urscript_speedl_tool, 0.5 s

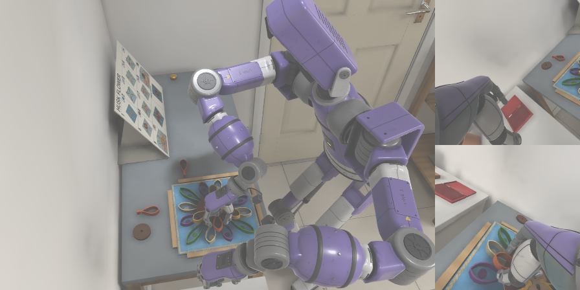R -5 1064 650, -1 99 -14, -99 -3 -15, 21, tips 15 22 124, 15 72 126, 7 44 70, -10 42 62. L -3 885 388, -1 100 -1, 100 1 -8, 41, tips 15 -8 124, 15 -85 125, 6 -43 74, -10 -41 66. Base. Camera 1106, 0 74 68, 100 1 0

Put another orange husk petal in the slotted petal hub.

speedl(in_tool([0.000, 0.017, -0.061, -0.02, 0.01, 0.10]), a=5) # right
rq_move(196) # right
set_thumb([-0.002, -0.002, 0.000]) # right
set_index([0.000, 0.002, 0.000]) # right
set_middle([0.000, -0.002, 0.004]) # right
set_ring([0.000, 0.000, 0.002]) # right
speedl(in_tool([0.000, 0.000, 0.000, 0.00, 0.00, 0.00]), a=5) # left
rq_move(147) # left
set_thumb([0.000, 0.000, 0.000]) # left
set_index([0.000, 0.000, 0.000]) # left
set_middle([0.000, 0.000, 0.000]) # left
set_ring([0.000, 0.000, 0.000]) # left
set_base([0.000, 0.000, 0.000])
